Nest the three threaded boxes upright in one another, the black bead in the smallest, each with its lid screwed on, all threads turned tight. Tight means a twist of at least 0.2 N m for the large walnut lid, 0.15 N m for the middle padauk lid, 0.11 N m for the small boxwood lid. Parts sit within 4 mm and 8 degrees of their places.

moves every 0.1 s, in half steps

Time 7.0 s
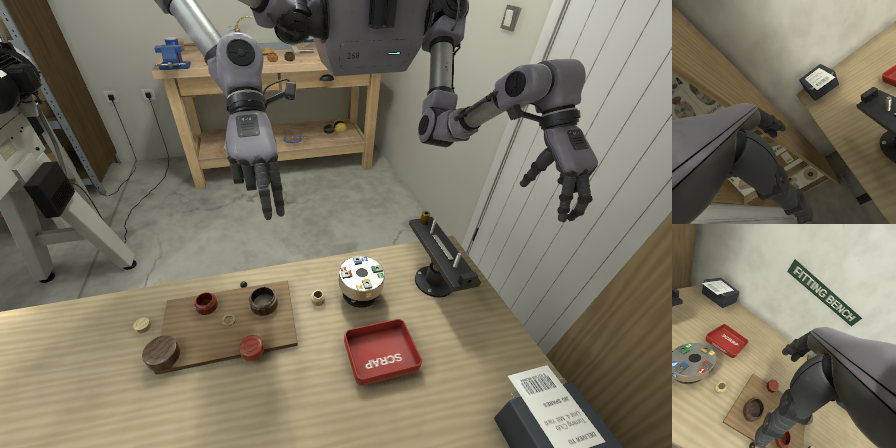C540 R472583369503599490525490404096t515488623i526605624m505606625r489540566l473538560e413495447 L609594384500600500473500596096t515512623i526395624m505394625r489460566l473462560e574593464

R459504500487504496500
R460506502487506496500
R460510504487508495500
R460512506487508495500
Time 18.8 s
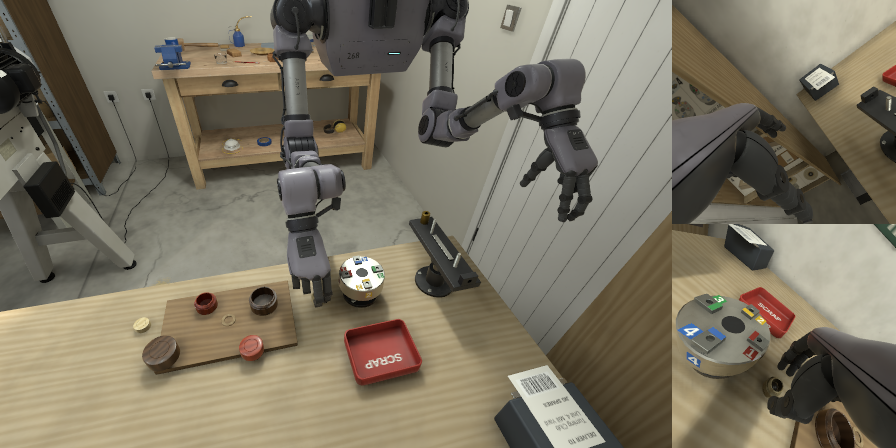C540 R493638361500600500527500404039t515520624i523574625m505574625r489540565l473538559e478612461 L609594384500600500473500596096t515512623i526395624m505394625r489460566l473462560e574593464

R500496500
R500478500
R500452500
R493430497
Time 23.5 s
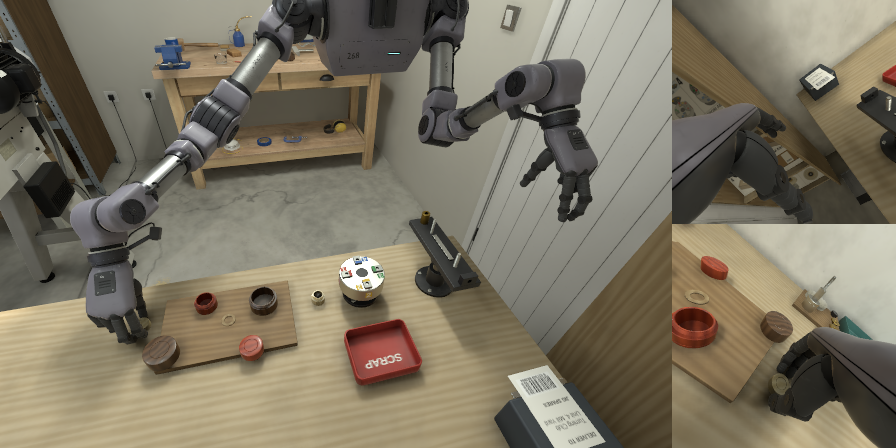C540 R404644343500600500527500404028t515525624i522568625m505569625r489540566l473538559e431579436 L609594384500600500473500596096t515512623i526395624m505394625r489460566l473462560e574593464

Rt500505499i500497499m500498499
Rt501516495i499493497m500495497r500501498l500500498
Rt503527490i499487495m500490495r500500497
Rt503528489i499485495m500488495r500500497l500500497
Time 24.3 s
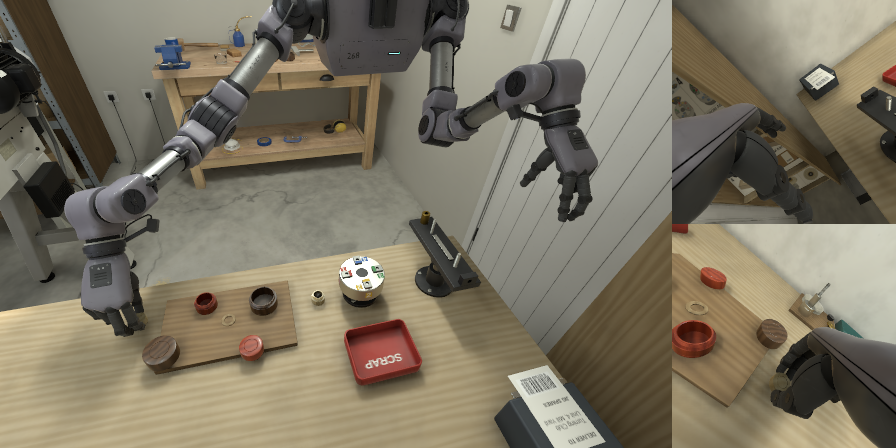C540 R405637343500600500527500404021t515529624i522566625m505565624r489540560l473538555e428580439 L609594384500600500473500596096t515512623i526395624m505394625r489460566l473462560e574593464

R513410502
R530422506500498500500t504528489i499484495r500501497l500501498
R556450513500496500500
R583474516500494498500
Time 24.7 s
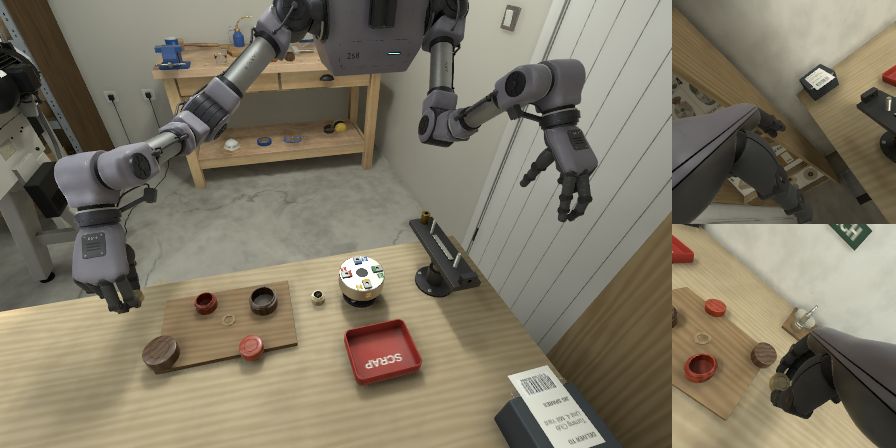C540 R411621344499600500529500404021t515529624i522566625m505565624r488541557l473538553e422581445 L609594384500600500473500596096t515512623i526395624m505394625r489460566l473462560e574593464

R600490519502492498500r500501499l500501498
R604498518502492498500
R606500518500492500500
R608502519500492500500
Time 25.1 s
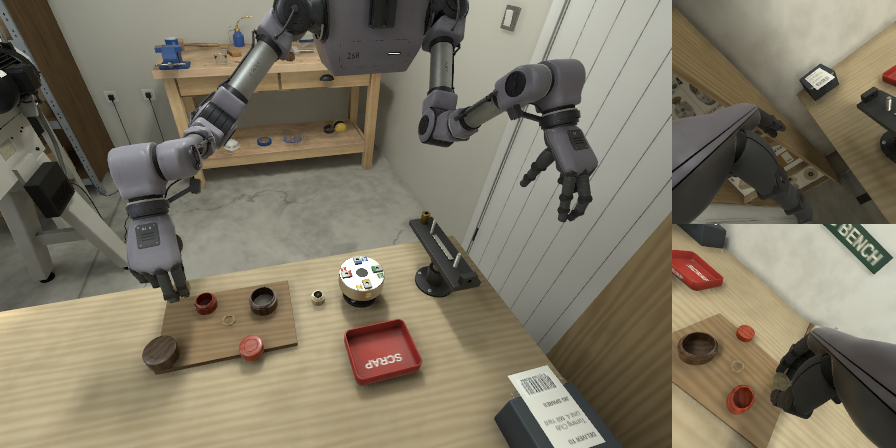C540 R433620348499600500534500406021t515529624i522566625m505565624r488542556l472539551e425589450 L609594384500600500473500596096t515512623i526395624m505394625r489460566l473462560e574593464

R608502519502492498500
R608500519502492498500
R604500518500494500500
R608500519500494500500
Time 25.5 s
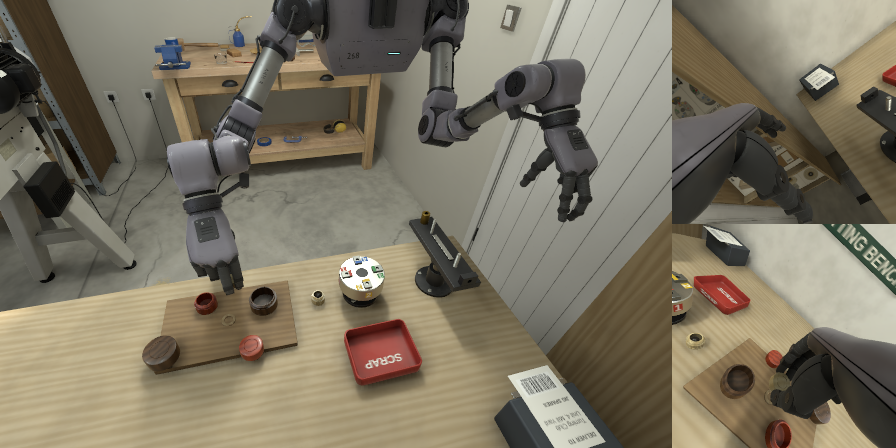C540 R456620353500600500539500408021t515529624i522566625m505565624r488542556l472539551e438598451 L609594384500600500473500596096t515512623i526395624m505394625r489460566l473462560e574593464

R608500519502492500500
R608498519502492500500
R606500519500492500500
R606502519500492500500
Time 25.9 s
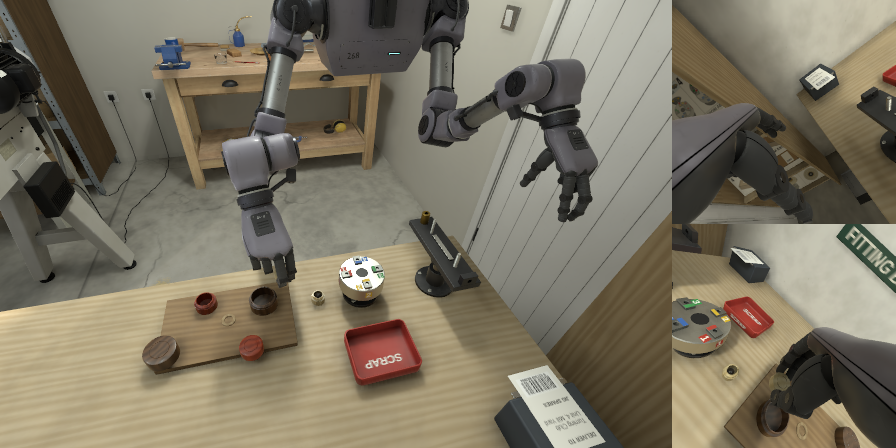C540 R479620358500600500543500410021t515529624i522566625m505565624r488542556l472539551e458606451 L609594384500600500473500596096t515512623i526395624m505394625r489460566l473462560e574593464

R591516514500494500500
R561544510500496500500
R532562508
R513560504
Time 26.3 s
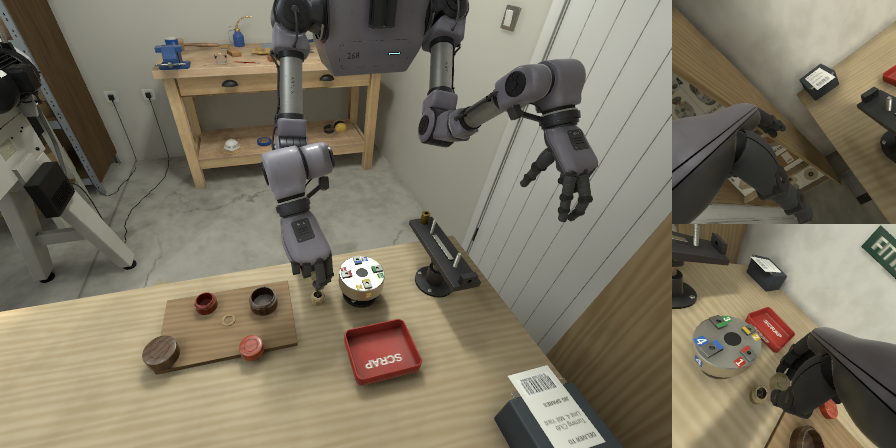C540 R493628360500600500546500411021t515529624i522566625m505565624r488542556l472539551e472609455 L609594384500600500473500596096t515512623i526395624m505394625r489460566l473462560e574593464

R502540500
R500520500
hold
hold
hold
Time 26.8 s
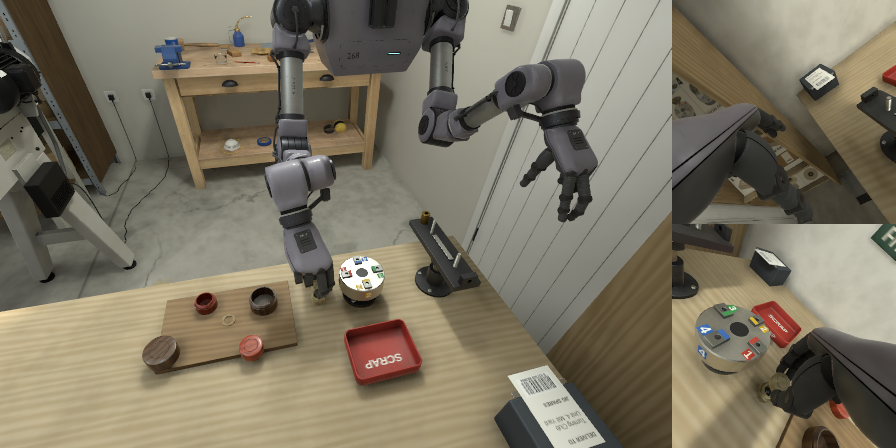C540 R493633360500600500546500411021t515529624i522566625m505565624r488542556l472539551e473610457 L609594384500600500473500596096t515512623i526395624m505394625r489460566l473462560e574593464

hold
R498510502
R498522502500498498500
R498526502
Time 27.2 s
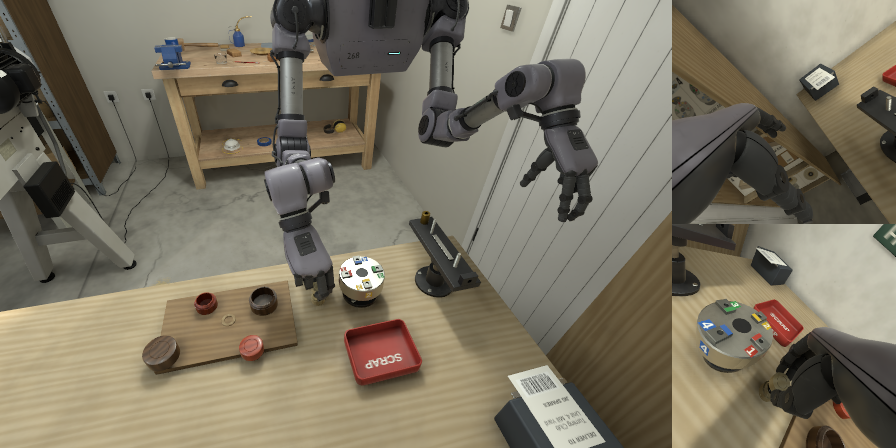C540 R493636361501600500547499412021t515529624i522566625m505565624r488542556l472539551e472611458 L609594384500600500473500596096t515512623i526395624m505394625r489460566l473462560e574593464

R498522502
R498514500500498500500
R500510500500494500500
R500506498500490500500
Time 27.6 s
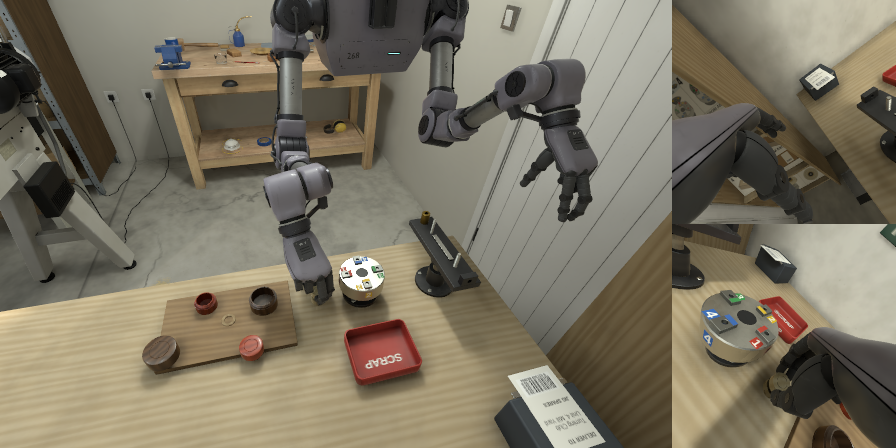C540 R493639361501600500550500413021t515529624i522566625m505565624r488542556l472539551e471611458 L609594384500600500473500596096t515512623i526395624m505394625r489460566l473462560e574593464

R500502498500486500500
R500502498500482500500
R500504498500480500500
R500502500500478500500
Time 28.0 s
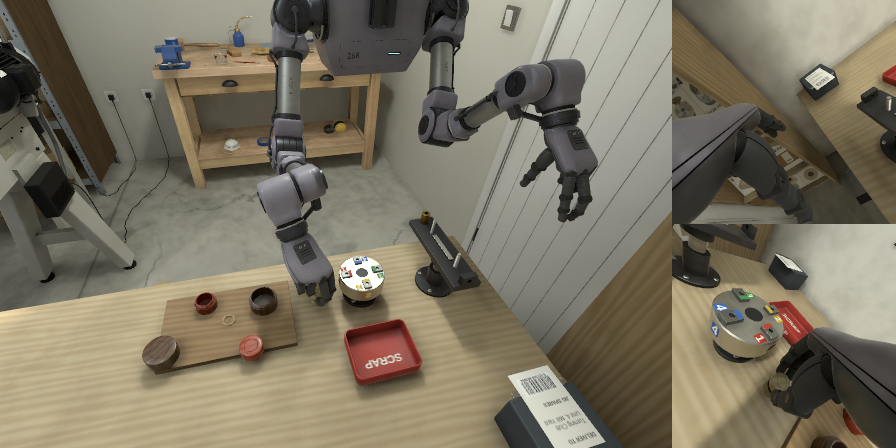C540 R493640360501600500561500421021t515529624i522566625m505565624r488542556l472539551e469610456 L609594384500600500473500596096t515512623i526395624m505394625r489460566l473462560e574593464

R498500500500478500500
R498502500500480500500
R500502500500484498500
R500502500500490498500
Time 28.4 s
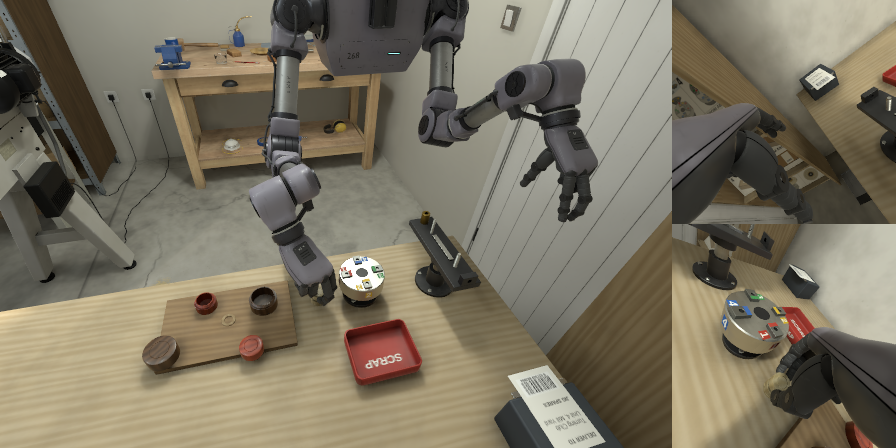C540 R493640360501600500571499430021t515529624i522566625m505565624r488542556l472539551e466609454 L609594384500600500473500596096t515512623i526395624m505394625r489460566l473462560e574593464

hold
hold
R500504500 L491496496498494513500t500498501i500501501m500502500
R500504500500504502500 L480492490495486527500t500495501i500505501m500505500
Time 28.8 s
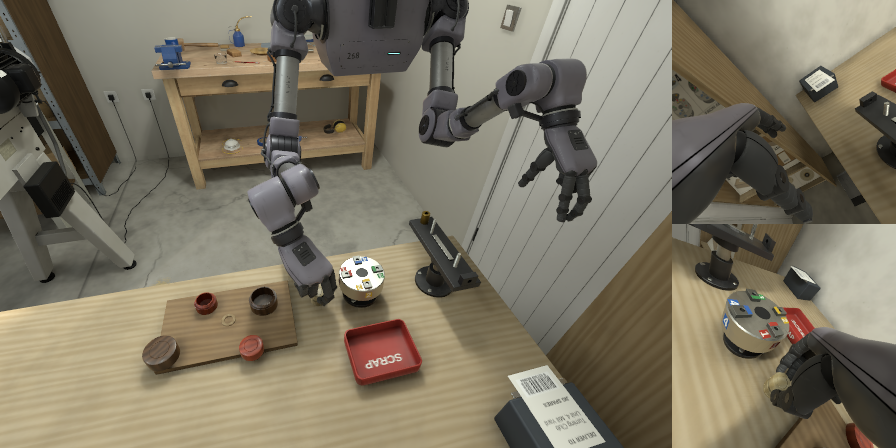C540 R493640360501600500572499430021t515529624i522566625m505565624r488542556l472539551e466608454 L607593383494600499470499595096t515511623i526396625m505395625r489460566l473462560e574593464

R500504502502524502500 L468486484494480540500t500492501i499508501m500508500
R502506502502548500500 L458484482492474553500t500491501i499509500m500510500
R502506502500568500500 L454478483493472558500t500490500i500505499m500511500
R500504502500578500500 L452474485498472562500t500489500i500503498m500511500
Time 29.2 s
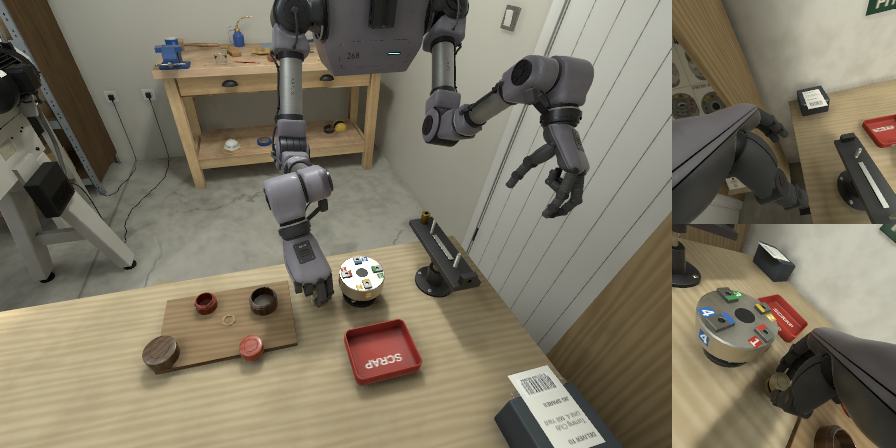C540 R493640360501600500541499409021t515529624i522566625m505565624r488542556l472539551e472611458 L597589379458590489455489588077t515499624i525408626m505407625r489460566l473462560e576592463

R500504502500578500500 L453468487502474563500t500489500i500504499m500511500
R500504502500572502500 L453466489505474564500t500489500i499507499m500511500
R503504504500552502500 L456464493511474563500t500489500i499510500m500511500
R502504502500534502500 L456460495515476562500t500490500i499510500m500505500
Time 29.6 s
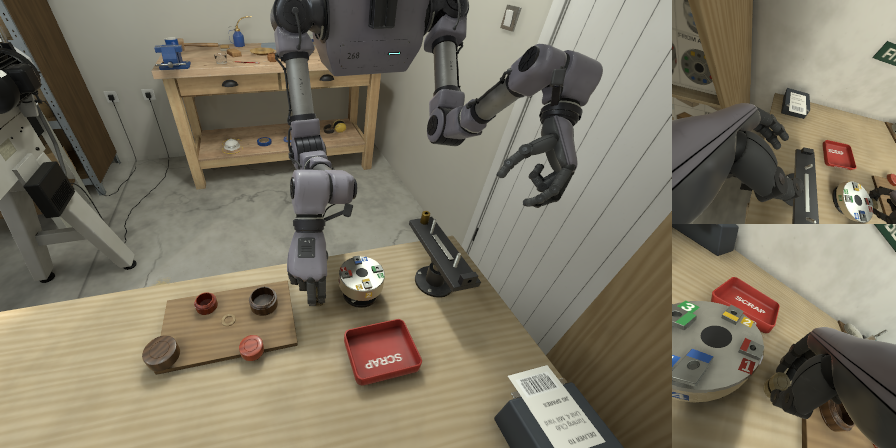C540 R493640360501600499498499400021t515529624i522566625m505565624r488542556l472539551e483612462 L585580376425563482449462577052t515486624i524417625m505421625r489460566l473462560e579592462

R500504502500518502500 L457458498519478562500t500497500i499511500m500505500
R500500502 L460458502523478563500t500498500i500505500m500504500
R500480502 L461458508528482560500t500502500i500501500m500501500
R500450500500498500500 L463458509532484559500t500492499i500503500m500503499r500500499l500500499
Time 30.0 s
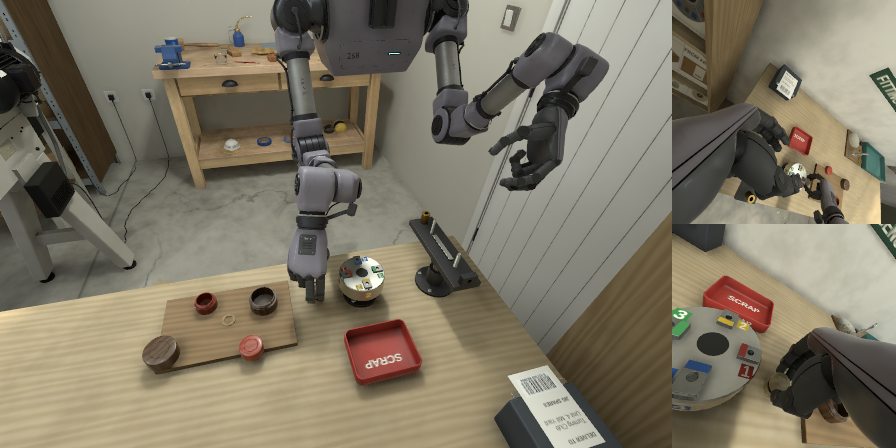C540 R493637361501600500493500400021t515529624i522566625m505565624r488542556l472539551e485612462 L576570377407529477463430561044t515483624i523423625m505424625r489460566l473462560e582591462

R505416497502496498500 L465458511533486554500t500499500i500502500m500501500
R514396499503490495500 L468460513535488550500t500497500m500502500
R537396501506470491500 L476468513530492539500t500502500m500500501
R560408502511452485500 L485480509522496526500r500500501l500500501
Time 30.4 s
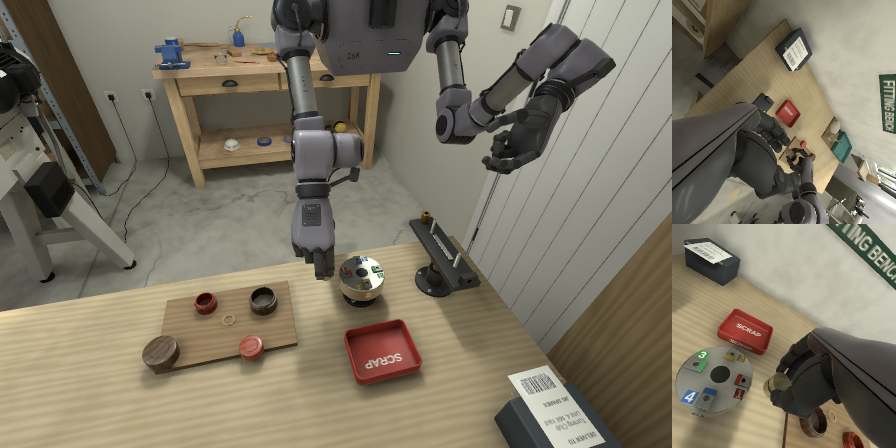C540 R499617361505600503508503400021t515529624i522566625m505565624r488542556l472539551e487608455 L569561379404503473486410540040t515480624i523426625m505426626r489460566l473462559e585590461

R574418501514440481500 L493490505511500512500t500501500
R582422502514434477500
R583434508511432473500 L500500500500500500500
R582446512506432470500 L500500500
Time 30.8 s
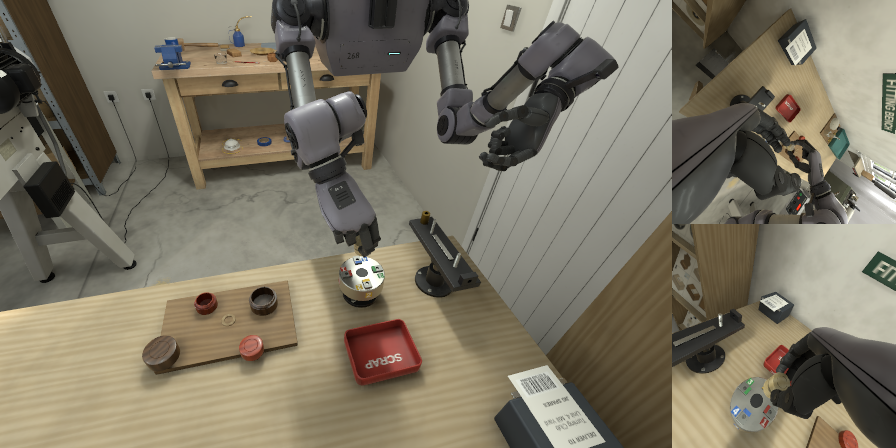C540 R516602363517597517554506416021t515529624i522566625m505565624r488542556l472539551e488599442 L569561380404500472489408537040t515481624i523426625m505426626r489460566l473462560e586590461

R579458517502434467500
R573468520499438464500
R571476520494442458500
R567482521491444455500
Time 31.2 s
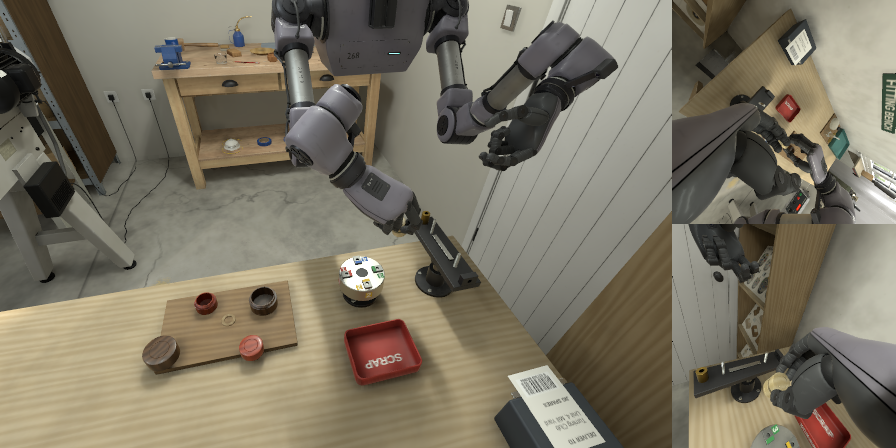C540 R531596367530592525582489443021t515529624i522566625m505565624r488542556l472539551e486595436 L569560380404500472489408538040t515481624i523426625m505426626r489460566l473462560e586590461

R560492523488448451500
R555498522485452446500
R549498521481458445500
R540496518480462443500
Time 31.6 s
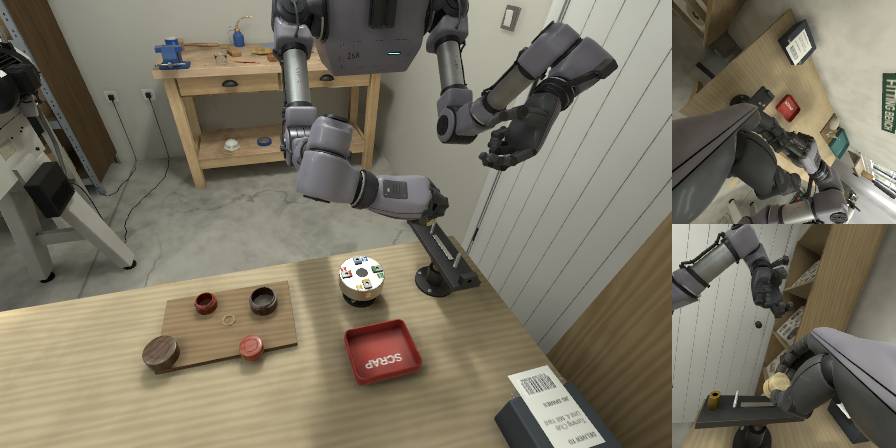C540 R544594372554579530584449482021t515529624i522566625m505565624r488542556l472539551e482594435 L569561380404500472489408538040t515481624i523426625m505426626r489460566l473462560e586590461

R532490516478468439500
R525484511477474435500
R516472509477480435500
R509456504476484431500i499483494m500488495r500501500l500501500
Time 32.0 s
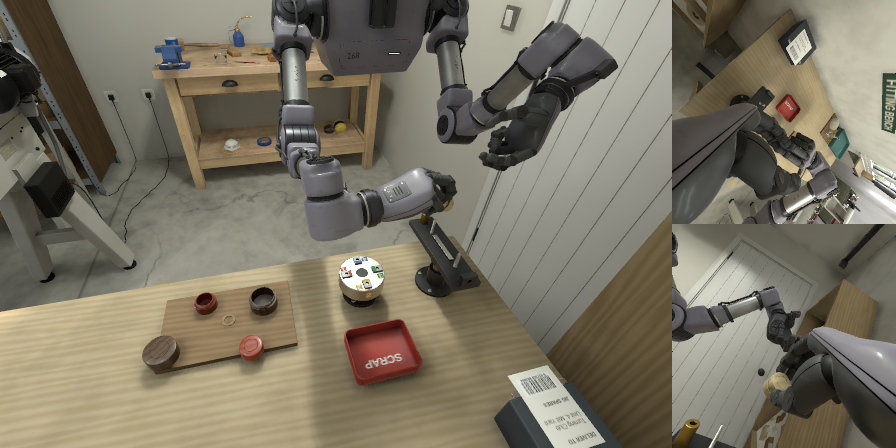C540 R550588375580552531552415508021t515529624i522566625m505565624r488542556l472539551e480592433 L569561380404500472489408538040t515481624i523426625m505426626r489460566l473462560e586590461

R496434501476490433500
R487414496478496433500
R483404495478498433500
R489408496477498437500
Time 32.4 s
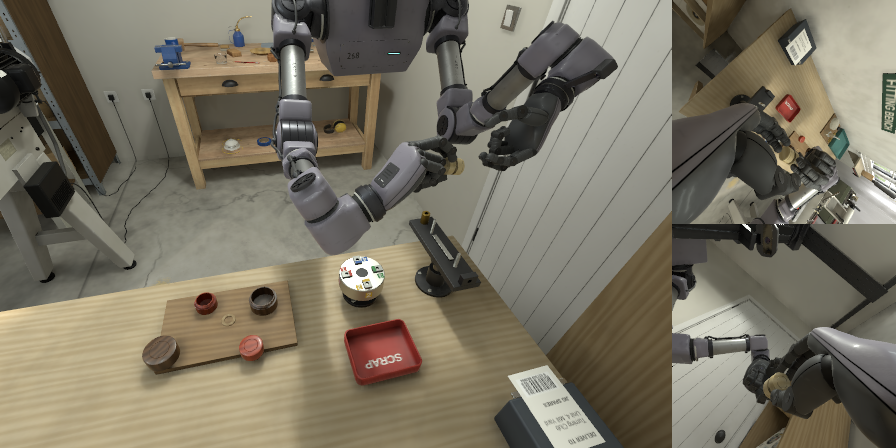C540 R548569374595514528507403524021t515529624i522566625m505565624r488543556l472540551e479587428 L569561380404500472489408538040t515481624i523426625m505426626r489460566l473462560e586590461

R508434500470498453500
R528464507465498468500
R539486511466500482500
R543496512465500489500
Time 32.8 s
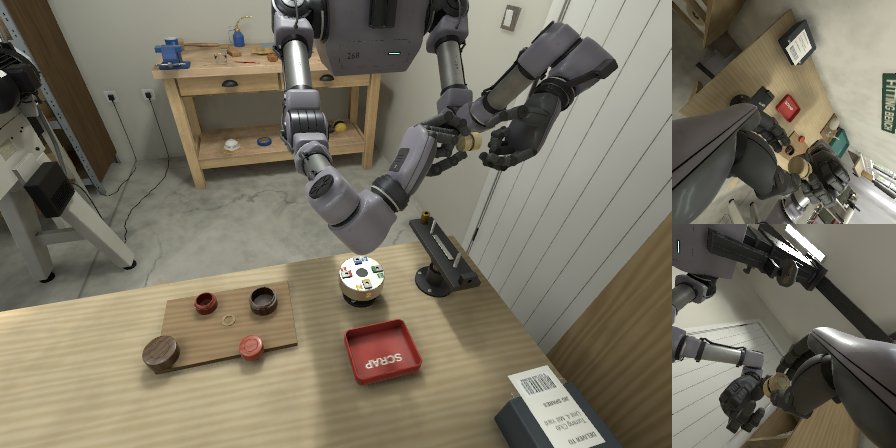C540 R554561376596499528486413547021t515529624i522566625m505565624r488543556l472540551e485579423 L569561380404500472489408538040t515481624i523426625m505426626r489460566l473462560e586590461

R539500511472500493500
R536500509481498496500
R522502506489498498500
R509500502
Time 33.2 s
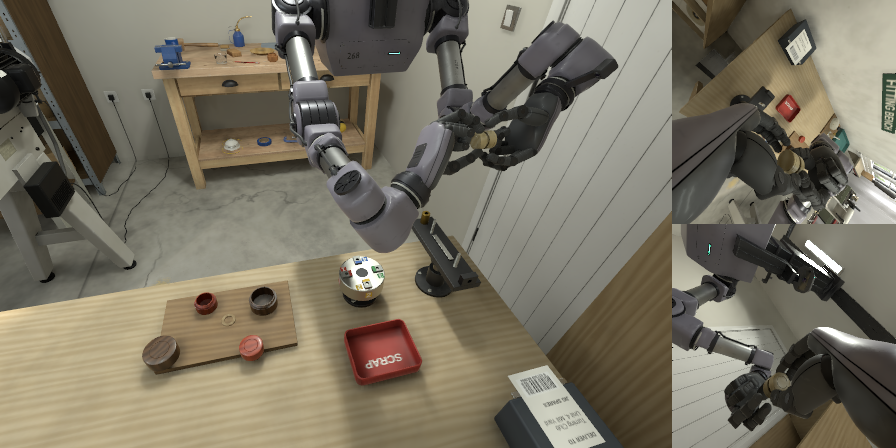C540 R560561377596499529482420558021t515529624i522566625m505565624r488543556l472540551e491572421 L569560380404500472489408538040t515481624i523426625m505426626r489460566l473462560e586590461

hold
hold
R502500500 L498500500500500502500t500498500i500502500m500503499
R504500499 L498498498t500495500i499505500m500506499
Lt500492500i499509500m500509500
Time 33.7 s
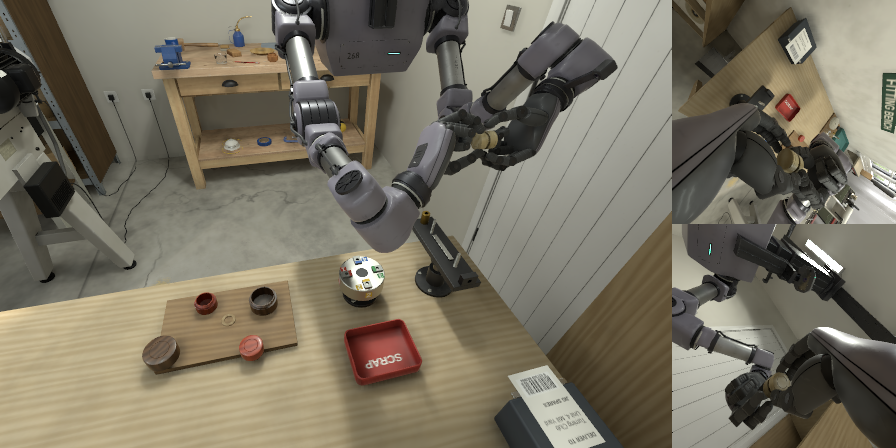C540 R561561378596500528483420558021t515529624i522566625m505565624r488543556l472540551e492572421 L568560380404500472490408537036t515479624i523428625m505429625r489460566l473462560e586590461

Lt500490500i499510500m500510500
Lt500491500i499505500m500505500
Lt500501500i500501500m500501500
Lt501489497i500506498m500506497r500500498l500500499
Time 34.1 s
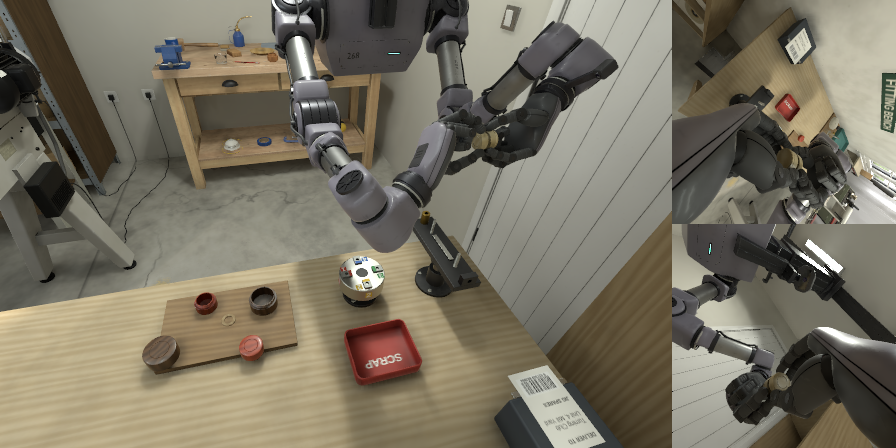C540 R561561377596500529483420558021t515529624i522566625m505565624r488543556l472540551e492572421 L569560379404500472490408537025t515474625i522434626m505434626r489460566l473462560e586590461

R500500500507502503500 L498500500493500497500t502478492i499512496m500512495r500500497l500500497
R500500500537502511500 L498500500464500491500t503469488i499516494m500516493r500500497
R500502500569500519500 L498500502431500481500t503471489i499515495r500500497l500500497
R500504502595500524500 L499502504405500474500t503471489i499517495r500500497l500500498
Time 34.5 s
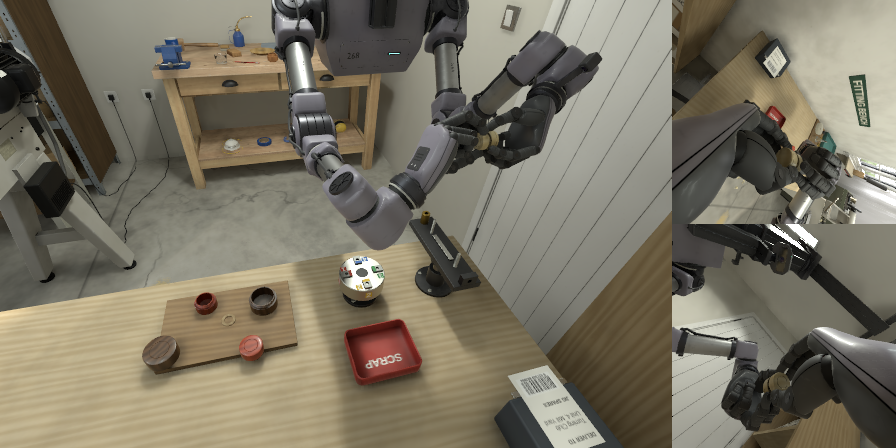C540 R561561377596501528490407536021t515529624i522566625m505565624r488543556l472540551e489582426 L568560379404500473484421559022t515472624i522435625m505435625r489460563l473462557e582594465

R500502502610500529500 L498500502390500471500m500516494r500500497l500500498
R498502502608502527500 L497500505394500472500m500516493r500500497l500500498
R500502502603502526500 L499500504397498474500
R500502500597502523500 L498500502402498477500r500499497l500499498
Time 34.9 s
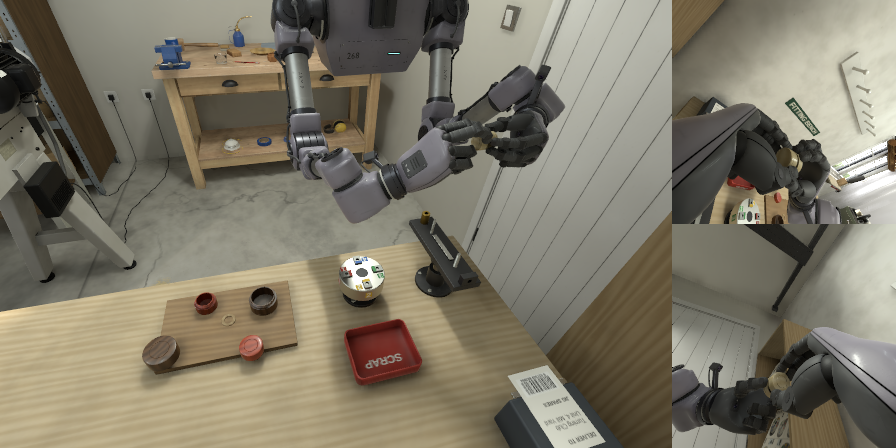C540 R561561378596501529514412454021t515529624i522566625m505565624r488543556l472540551e485602444 L568560380404501473473498596021t515471624i522435626m505435625r489460559l473462554e579605478

R500500500590502523500 L498500502408498478500
R500498500588502523500 L498500502412498477500
R502498500586504523500m500489496 L500502502414500479500r500499499l500499498
R502498500586504523500 L500504500414502479500
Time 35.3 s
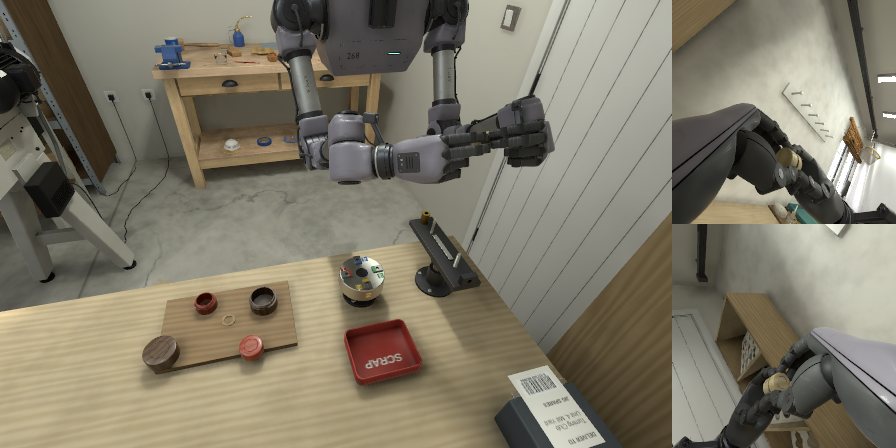C540 R561561378596500528525461412021t515528624i522565625m505565624r488543556l472540551e491608457 L568561380404500473479560577021t515472624i522435626m505435625r488459557l472461552e587608484

R502496500588502523500 L500502500412500477500
R502496498591500525500 L500502500409500475500t502471489i499517494r500499499l500499499
R504496497591500527500 L502502500407500476500
R504496499600500529500 L504502497399500473500
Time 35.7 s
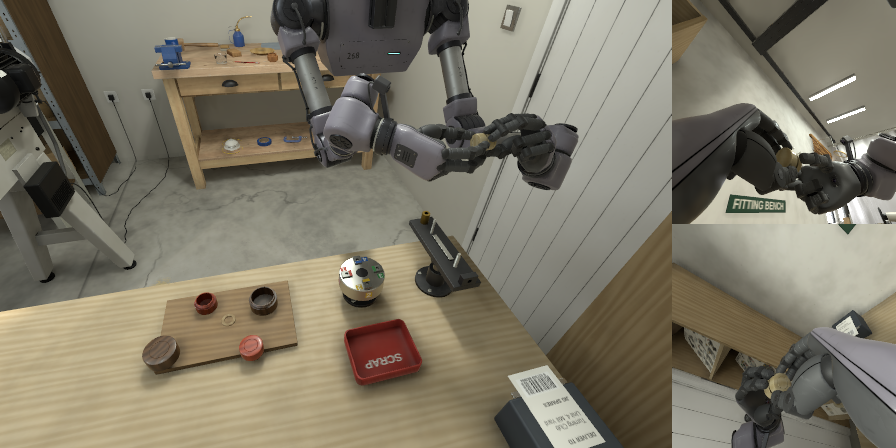C540 R561561378596499526525529408021t514529624i522565625m505565624r488543556l472540551e501605456 L568561380404500472494597523021t515472624i522435626m505435625r488458556l472460551e598601476

R504496499606498530500 L502502498392502471500
R502496500604498530500 L502500498394502470500
R500496498593498528500 L502500498405502474500
R500498500563498520500 L500502500437502482500
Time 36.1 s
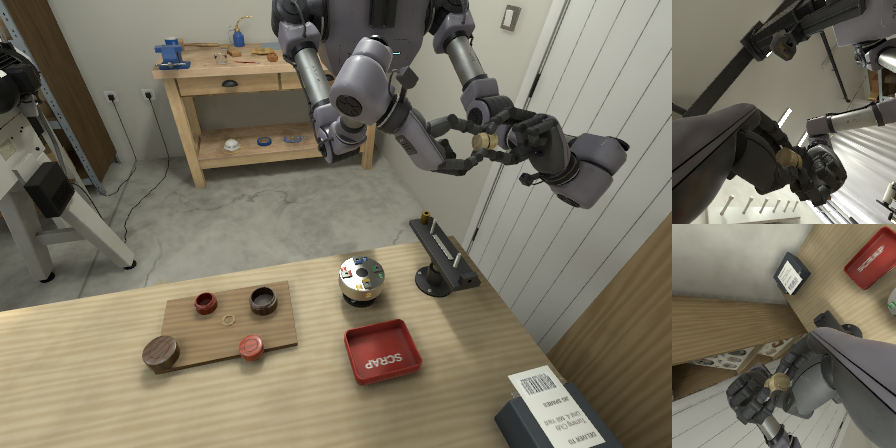C540 R561561378597500526513586451021t514529624i522566625m505566625r488543556l472540551e505594443 L568561380404499472513587453021t515472624i522435626m505435625r488458556l472460551e604581458

R500498500526498509500 L500500500474502491500
R498500502
hold
Lt503474491i499515495m500514495
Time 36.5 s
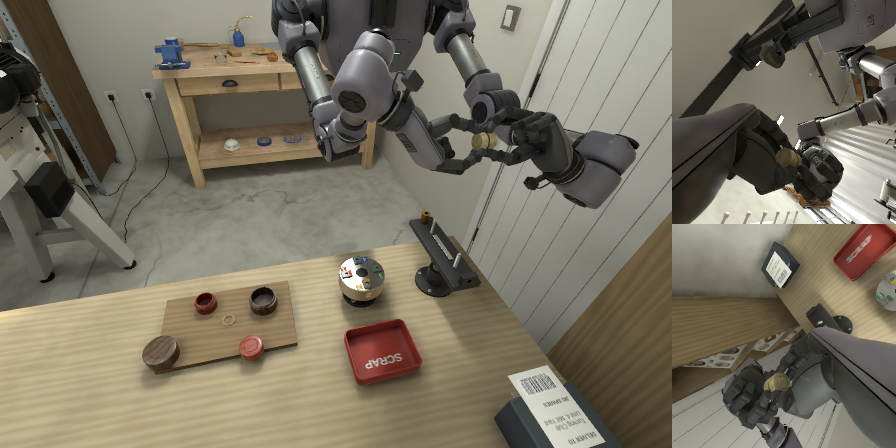C540 R561561378596500527512589456021t514529624i522566625m505566625r488543556l472540551e504591440 L568561380404499473514584448021t515472624i522435626m505435625r488458556l472460551e604577455

R500500500500500500500 L500502500500500500500t501488497i499507498m500507498
Lt500501500i500499500m500501500
Lm500500499
Lm500499500
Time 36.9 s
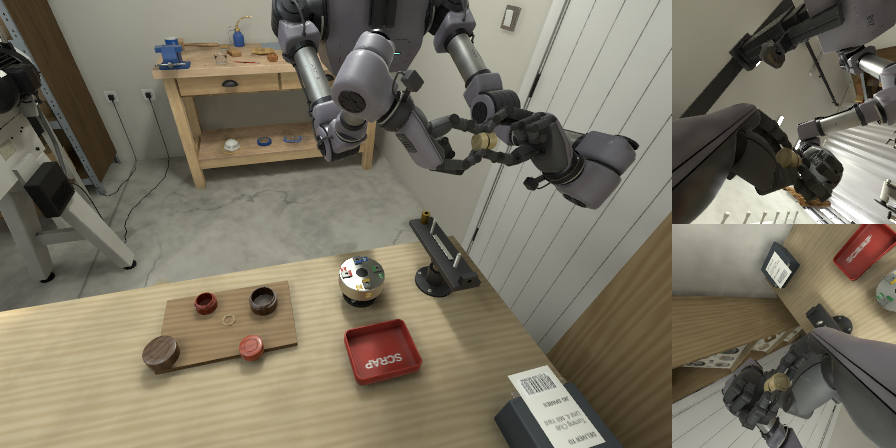C540 R561561378596500527512589456021t514529624i522566625m505566625r488543556l472540551e504591440 L568561380404499473514584448025t515474624i522433626m505434626r488458556l472460551e604577455

Lt500500499i500500499
Rt506528490 Lt500502500i500499500m500499500
Lt500506500i501494500m500495499r500501502l500501501
Li501493500m500493499r500501505l500501504
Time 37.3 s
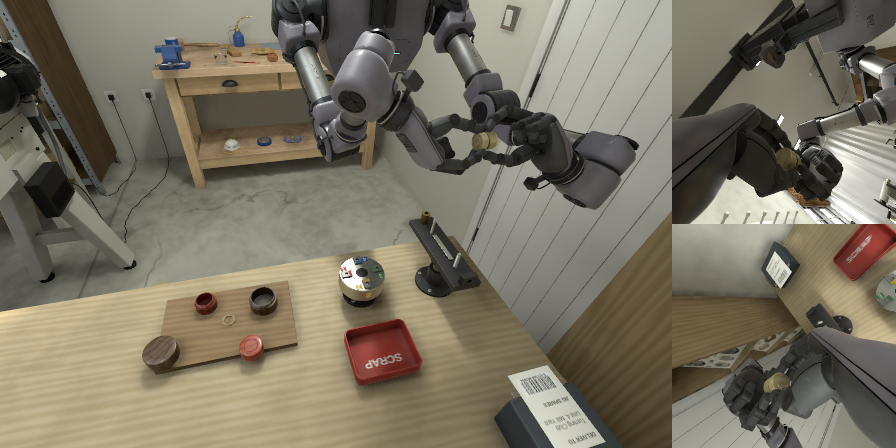C540 R561561378596500527512589456021t516529624i522566625m505565624r488543556l472540551e504591440 L568561380404499473514584448032t515477624i523429626m505430625r488458557l472460551e604577455

Li500496499r500501505l501503505
Lt500501500i500499500m500499500r500501506l501502506
R500500500474500493500 L500498500526500507500i500501500r500501505
R500500500440500484500 L500498500560500516500r500501504l500500503
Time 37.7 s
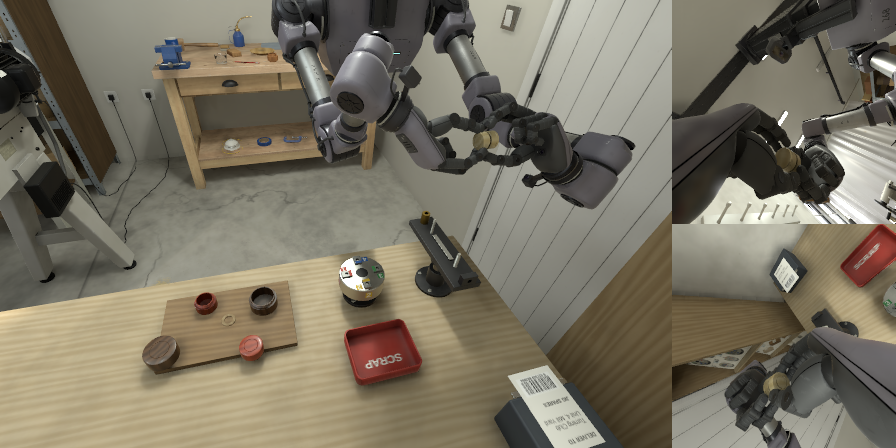C540 R561560377596500527515582445021t517529624i522566625m505565624r488543556l472540551e504593441 L568561380404500473512591459037t515479624i523427625m505427625r489460564l473463558e604579457

R501504504411500475500t502528489 L499504504588500523500
R500502502394502470500 L498500502606500528500r500500501
R498502502394502470500 L500498502608498531500r500500501l500500501
R498502500401502473500 L500498502600498529500
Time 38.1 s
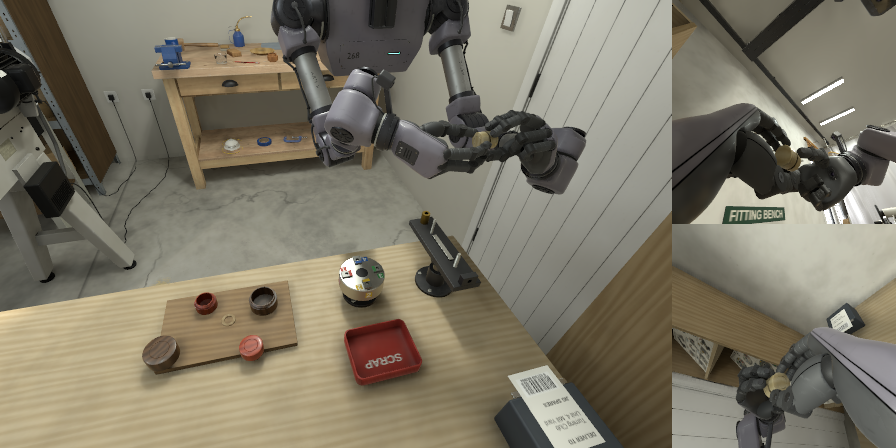C540 R561561378596500527527520406021t516529624i522566625m505565624r488543556l472540551e503603455 L568561380404501473493595531037t515479624i523428625m505427625r489460566l473463559e599599473

R498502498407502472500 L500498502593498528500
R500502498411502473500 L500496500589498527500
R500502500413502475500 L500496502589498525500
R500502498413500475500 L500494500587498525500m500501500
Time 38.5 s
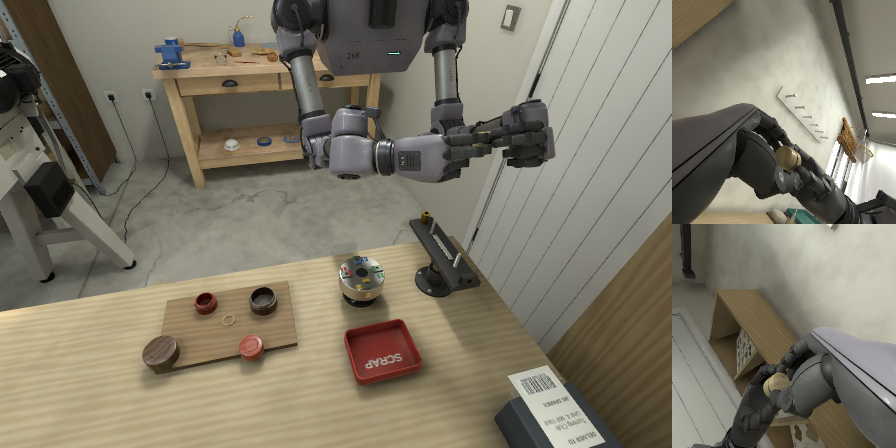C540 R561561378596500527525460412021t516529624i522566625m505565624r488543556l472540551e493608458 L568561380403500474480560578037t515479624i523428625m505427625r489460566l473463560e589608483

R500502498416500476500 L502496498584496524500
R497500496413500475500 L502496498586498523500
R500500498411500475500 L502498498590500523500
R499498496407500474500 L502496498595500524500
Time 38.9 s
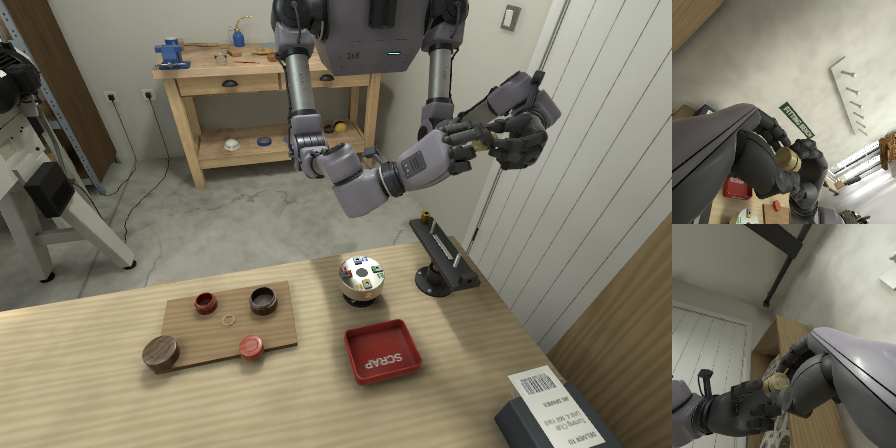C540 R561562378596500527511409461021t516529624i522566625m505565624r488543556l472540551e485604447 L568561380404499473474489596037t515479624i523428625m505428625r489460566l473463560e579606480

R499498496400500471500 L500496498601500527500
R497498496392498471500 L500498498608500527500
R500496498392498471500 L501500496608500527500
R500496500399498473500 L501498496599500525500
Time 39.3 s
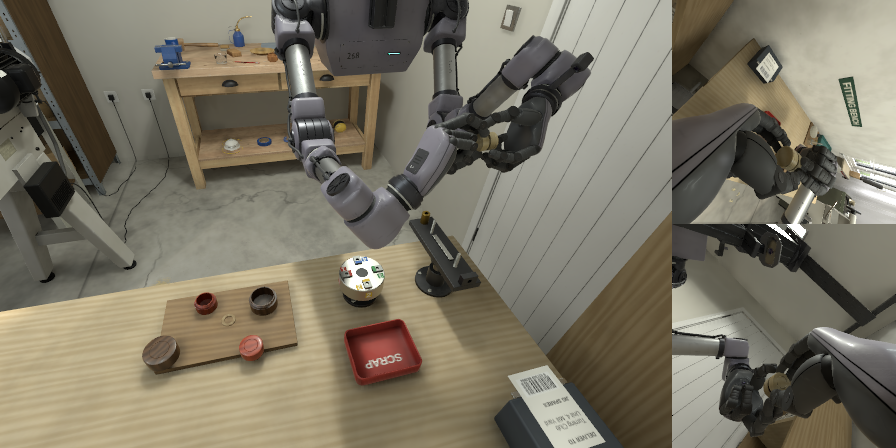C540 R561561377596499526489407535021t516529624i522566625m505565624r488543556l472540551e489586429 L568560379404499472483421559037t515479624i523428625m505428625r489460566l473463560e581596467

R500498502423496481500 L502498500575502520500
R498498502460496492500 L500500502538502509500
L500502500511502502500
hold
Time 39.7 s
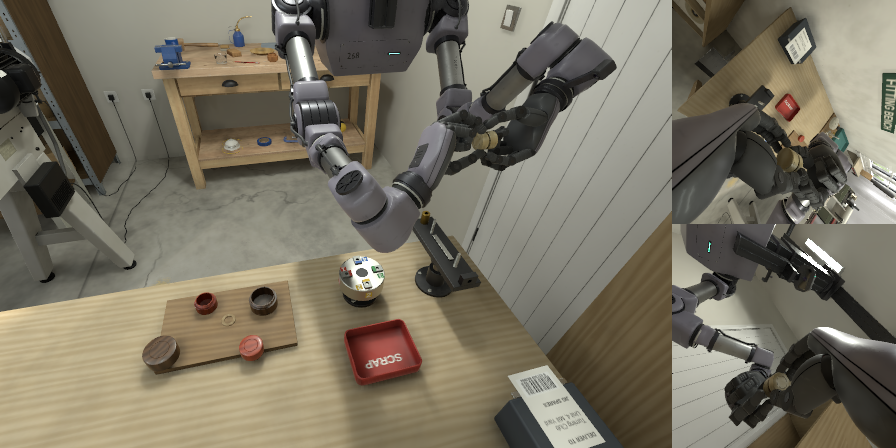C540 R561561377596499528483420557021t516529624i522566625m505565624r488543556l472540551e491572421 L568561380404500472490408537037t515479624i523428625m505428625r489460566l473463560e585590461

L500498500
L500498500500500500500
hold
hold
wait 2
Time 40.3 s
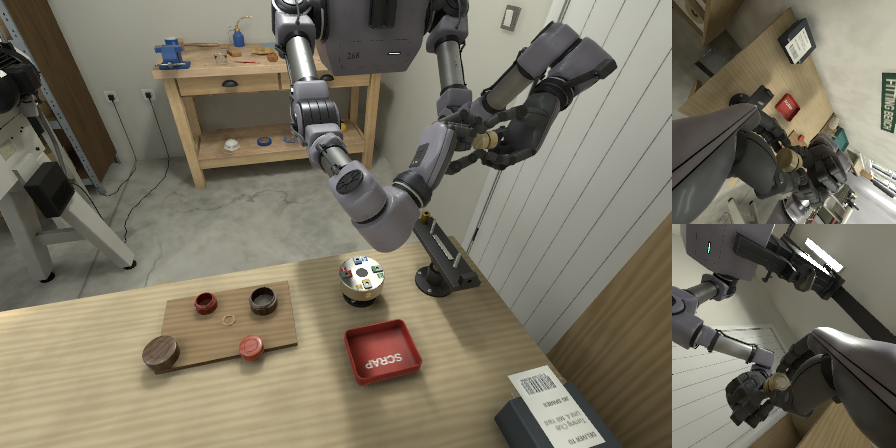C540 R561561377596500528483420557021t516529624i522566625m505565624r488543556l472540551e492572421 L568560380404500472490408537037t515479624i523428625m505428625r489460566l473463560e585590461

hold
hold
Lt500498500i500503500m500503500
R500502500500502498500t502528489i499484495 L502502500t500494500i499506500m500507500
Lt500491500i499509500m500510500
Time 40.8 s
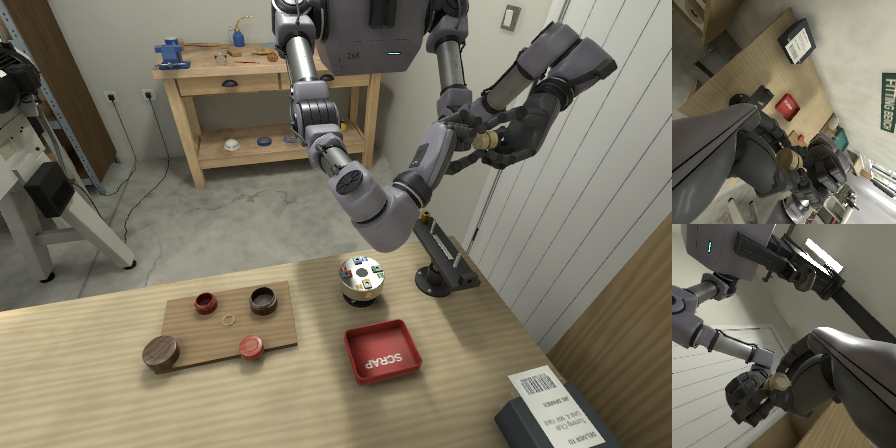C540 R561561377596499528483420558021t516529624i522566625m505565624r488543556l472540551e492572421 L568560379404500472490408538032t515477624i523430625m505431625r489460566l473463560e585590461

L500500500t500490500i500505500m500505500
Lt500502500m500501500
Lt501490497i500505498m500505497r500500499l500500499
R500500500 Lt503479493i499511496m500511495r500500497l500500497
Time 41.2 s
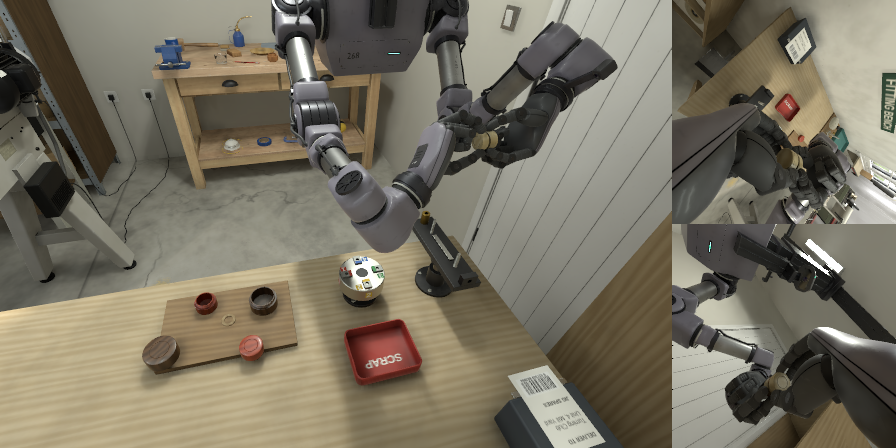C540 R561561377596499527483420558021t514529624i522566625m505565625r488543556l472540551e491573421 L568560379404500472490408538024t515473624i522434625m505435625r489460566l473463559e585590461

R500500500506500501500 L498500500494500499500t503470489i499515495m500515494
R500500500535500509500 L500500500464500491500m500514494r500500497l500500497
R500502500569500521500 L500500502431500481500t503471489i499515495m500514494r500500497l500500498
R498504502597500527500 L499502504405500474500l500500498
